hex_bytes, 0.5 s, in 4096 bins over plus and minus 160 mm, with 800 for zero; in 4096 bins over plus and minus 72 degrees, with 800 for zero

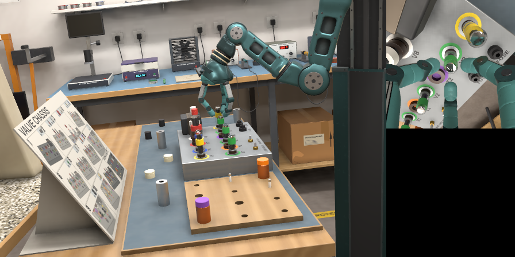R 53 324 1362, 0 100 0, 100 0 9, 32, tips 0 -25 152, 21 12 152, -21 12 152. Base. Camera 452, -3 26 96, 99 10 0

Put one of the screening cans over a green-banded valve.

50F66D4C97FC8076EDB8B8007F48038108088007F180B7FD800800800
